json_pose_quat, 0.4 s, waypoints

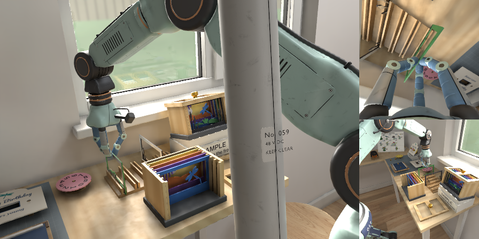R 462 381 112, 2 -2 -100, -33 94 -3, 0, tips 0 -10 146, 6 4 146, -6 4 146. Base. Camera -315 333 461, 92 -19 -33, -22 -97 -6
{"arm": {"position": [0.462, 0.381, 0.112], "rotation": [0.008, -0.166, 0.986, -0.012], "gripper": 0.000, "thumb": [0.000, -0.010, 0.146], "index": [0.006, 0.004, 0.146], "middle": [-0.006, 0.004, 0.146]}, "base": [0.000, 0.000, 0.000]}

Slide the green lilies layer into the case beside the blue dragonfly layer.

{"arm": {"position": [0.462, 0.381, 0.119], "rotation": [0.003, -0.163, 0.986, -0.016], "gripper": 0.005, "thumb": [0.000, 0.005, 0.138], "index": [-0.011, -0.006, 0.134], "middle": [0.011, -0.007, 0.134]}}
